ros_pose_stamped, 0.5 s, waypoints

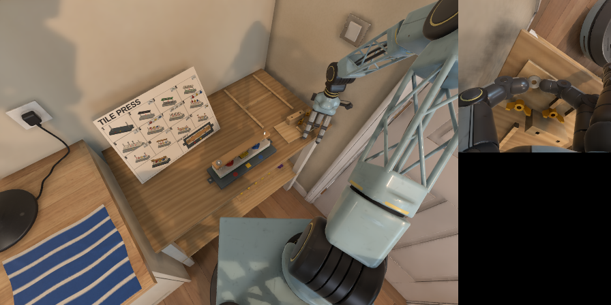R 700 -195 812, -1 1 -100, -92 38 2, 15, tips 0 -21 158, 30 113 166, 0 17 160, -30 113 166. Base. Head 1 59. Camera 8 205 1646, 52 1 -85, 2 -100 0
pose: {position: {x: 0.6998, y: -0.1953, z: 0.8117}, orientation: {x: 0.555, y: -0.832, z: -0.006, w: 0.005}}
gripper: {position: 0.0146}
thumb: {thumb_x: 0.0000, thumb_y: -0.0207, thumb_z: 0.1577}
index: {index_x: 0.0303, index_y: 0.1133, index_z: 0.1660}
middle: {middle_x: 0.0000, middle_y: 0.0171, middle_z: 0.1601}
ring: {ring_x: -0.0303, ring_y: 0.1134, ring_z: 0.1665}
base: {forward: 0.0000, left: 0.0000, turn_left: 0.000}
head: {pan: 0.023, tilt: 1.023}

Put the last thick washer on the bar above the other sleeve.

pose: {position: {x: 0.6916, y: -0.1774, z: 0.8618}, orientation: {x: 0.500, y: -0.866, z: -0.007, w: 0.005}}
gripper: {position: 0.0003}
thumb: {thumb_x: 0.0000, thumb_y: -0.0153, thumb_z: 0.1553}
index: {index_x: 0.0303, index_y: 0.0985, index_z: 0.1751}
middle: {middle_x: 0.0000, middle_y: 0.0070, middle_z: 0.1552}
ring: {ring_x: -0.0303, ring_y: 0.1064, ring_z: 0.1705}
base: {forward: -0.0002, left: 0.0000, turn_left: 0.000}
head: {pan: 0.022, tilt: 1.025}
